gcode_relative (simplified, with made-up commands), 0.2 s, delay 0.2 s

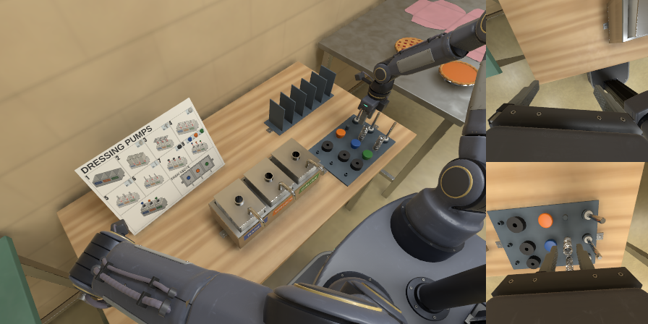R 425 -445 108, 0 0 -100, 0 -100 0, 37. L 359 446 303, 0 0 -100, -35 -94 0, 110. Base. Camera 157 346 906, 45 -32 -83, -64 -76 -5

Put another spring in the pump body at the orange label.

T1 G91 G1 X-1.2 Y0.4 Z-16.5
